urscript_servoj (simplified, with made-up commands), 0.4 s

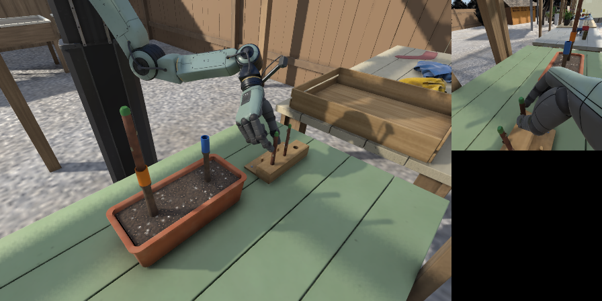R joints -48 20 82 -48 -83 122, 623 349 113, 55 28 -78, 46 -89 0, 9, tips 19 36 149, 21 76 150, 8 52 89, -13 48 79. Torso joints 761. Camera 1048 -18 495, -71 37 -60, 46 89 0
servoj([-0.8402, 0.3538, 1.4235, -0.8425, -1.4548, 2.1274])
rq_move(235)
set_thumb([0.019, 0.036, 0.149])
set_index([0.021, 0.076, 0.150])
set_middle([0.008, 0.052, 0.089])
set_ring([-0.013, 0.048, 0.079])
set_torso([0.761])

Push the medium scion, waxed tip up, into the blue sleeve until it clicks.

servoj([-0.8398, 0.3562, 1.4199, -0.8422, -1.4525, 2.1285])
rq_move(255)
set_thumb([0.019, 0.045, 0.149])
set_index([0.021, 0.068, 0.150])
set_middle([0.008, 0.052, 0.090])
set_ring([-0.013, 0.048, 0.080])
